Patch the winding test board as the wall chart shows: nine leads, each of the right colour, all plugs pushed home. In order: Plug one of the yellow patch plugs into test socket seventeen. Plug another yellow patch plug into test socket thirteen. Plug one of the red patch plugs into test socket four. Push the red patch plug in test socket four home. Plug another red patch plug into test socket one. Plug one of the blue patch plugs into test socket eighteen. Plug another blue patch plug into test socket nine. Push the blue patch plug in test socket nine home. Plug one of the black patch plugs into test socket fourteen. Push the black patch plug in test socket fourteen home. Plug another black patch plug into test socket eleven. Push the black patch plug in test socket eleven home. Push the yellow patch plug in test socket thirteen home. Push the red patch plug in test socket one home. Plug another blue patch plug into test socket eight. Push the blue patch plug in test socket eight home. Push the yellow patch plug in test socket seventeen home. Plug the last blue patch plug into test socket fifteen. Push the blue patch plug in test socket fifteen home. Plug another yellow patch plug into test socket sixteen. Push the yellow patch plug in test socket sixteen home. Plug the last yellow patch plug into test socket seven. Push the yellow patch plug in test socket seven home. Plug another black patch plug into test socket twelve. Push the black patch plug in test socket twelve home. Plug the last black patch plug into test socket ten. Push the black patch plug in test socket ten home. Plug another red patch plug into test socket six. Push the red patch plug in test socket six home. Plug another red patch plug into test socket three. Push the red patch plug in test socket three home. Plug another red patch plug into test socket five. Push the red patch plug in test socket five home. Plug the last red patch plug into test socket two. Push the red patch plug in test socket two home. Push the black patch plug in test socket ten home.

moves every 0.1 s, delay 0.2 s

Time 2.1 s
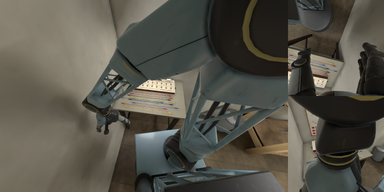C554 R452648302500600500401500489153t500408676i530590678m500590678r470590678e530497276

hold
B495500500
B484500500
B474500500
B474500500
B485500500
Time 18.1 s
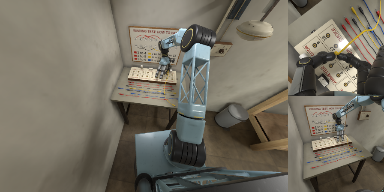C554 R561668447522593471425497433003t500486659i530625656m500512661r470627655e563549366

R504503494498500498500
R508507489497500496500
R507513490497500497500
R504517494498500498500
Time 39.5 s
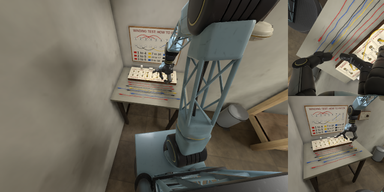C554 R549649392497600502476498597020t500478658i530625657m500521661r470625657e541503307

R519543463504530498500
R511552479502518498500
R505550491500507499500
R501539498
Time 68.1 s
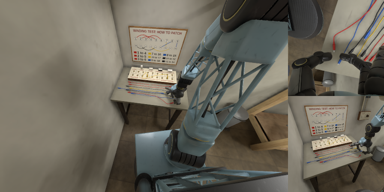C554 R567676368499600507480493598020t500477657i530625657m500520660r470625657e558504310

hold
R500510500500499500500t500501500m500499500
R500521499500498500500
R500530499500497500500t500503499i500498502m500495498r500498502
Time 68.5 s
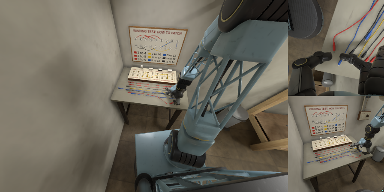C554 R567679368499600507479493598020t500477658i530625657m500520660r470625657e559505313

R500532499500497500500t500499500i500500499m500500501r500499500
R500528499500498500500t500502499i500499501m500496498r500499501
R500521500t500500501i500501499m500501501r500501499
R500511499t500501500i500502498m500498499
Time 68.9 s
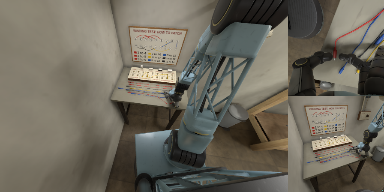C554 R567691368498600507476493597017t500478657i530622659m500518659r470622660e563512325

Rt500501502i500498502m500496499r500499501
Rt500502502i500493506m500493498r500494505
Ri500490508r500491507
Ri500490508r500491507
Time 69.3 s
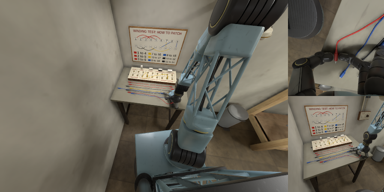C554 R567692367498600507476493597008t500482653i530621660m500513657r470619662e563513327

R499506503t500506501m500491496
R499505502i500494505m500490495r500494505
Rt500505501i500495504m500494497r500496503
Rt500505501i500497502m500493497r500498502
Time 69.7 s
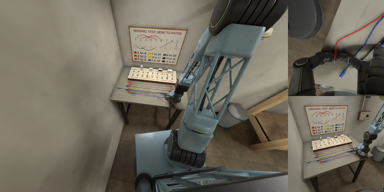C554 R567692368498600508476492597005t500483653i530616664m500511657r470616665e563513327

Ri500499501m500492497
hold
Rt500505500r500499500
Rt500506500m500490496r500499501
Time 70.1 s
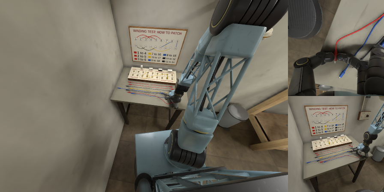C554 R567692368498600508476492597004t500484654i530615665m500511658r470615665e564513327

R500499501499499500500m500490495r500497502
R499489501m500489494r500495504
R499474501497495499500m500490495r500498501
R498458503494488498500t500507498m500489495
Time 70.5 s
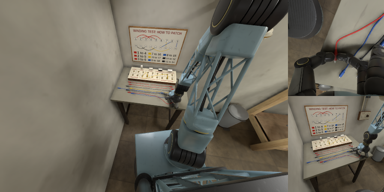C554 R567690367498600507475492597003t500485656i530614666m500511658r470612668e563511324

R492460511494482501500
R486474524495478506500t500508496m500487493
R481485533496475510500
R476489541495471513500t500509495i500499500m500485491r500505497
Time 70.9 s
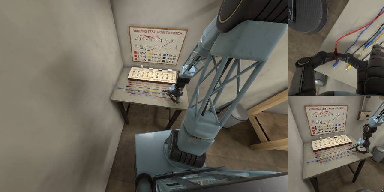C554 R563675373495600500452498588002t500485657i530614666m500511659r470608670e562506315

R470491547494467516500
R470496549494467518500t500510495m500484490r500504497
R473501546495469519500e522535547
R475504542496471520500t500511494i500504497m500482489r500498501e508537550
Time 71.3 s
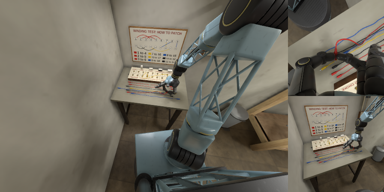C554 R550672393475595483416487553002t500486657i530607671m500511659r470612667e573515328

R476508540496473519500i500504497r500496502e498541552
R479511539495474518500t500512493i500504498m500481488r500495503e490545554
R485516538495481513500i500503498m500480487r500494504e487545549
R493522535497490504500r500493504
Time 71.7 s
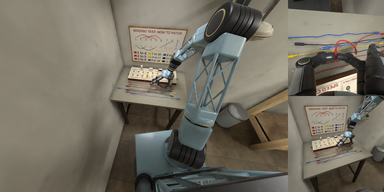C554 R540675410462585463408466519002t500486657i530608670m500511660r470608670e573532350

R500522528499496499500t500513492i500499500m500479486
R502517522500499498500
R501511514500500498500i500496502m500478486r500496502
Rt500514492i500493504r500495502
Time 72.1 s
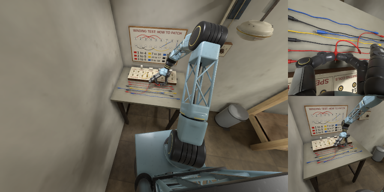C554 R540683420464584459407467514002t500486657i530608670m500511660r470601673e569547363

R500501500
Ri500494503m500477485r500496502
hold
Rt500514491i500496502r500498501
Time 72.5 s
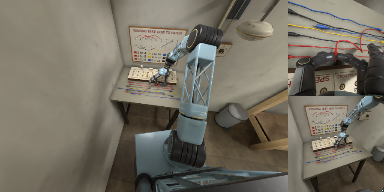C554 R540684422465584459406468514002t500486658i530600674m500511660r470596676e569548364

Ri500512493r500511494
Ri500514492r500514492
Ri500513492r500514492
Ri500513491r500513491
Ri500511491r500513491
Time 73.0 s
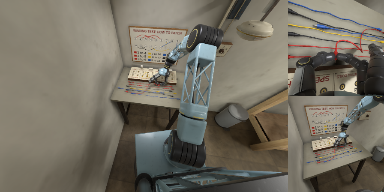C554 R540684422465584459406468514002t500486658i530610668m500511660r470606671e569548364

Ri500510492r500513490
Ri500508493r500509493
Rr500507494
hold
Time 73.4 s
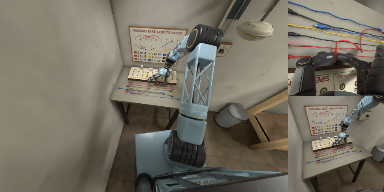C554 R540684422465584459406468514002t500486658i530623658m500511660r470621660e569548364

hold
R501499506500500499500
R502499512501501499500
R503497512502501501500
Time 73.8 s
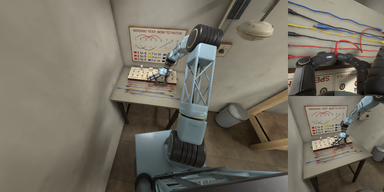C554 R540684422465584459406468514002t500486658i530626655m500511660r470626656e569548365

R505493509503501503500
R505492508505501503500
R505492510507503503500
R503494509510504502500
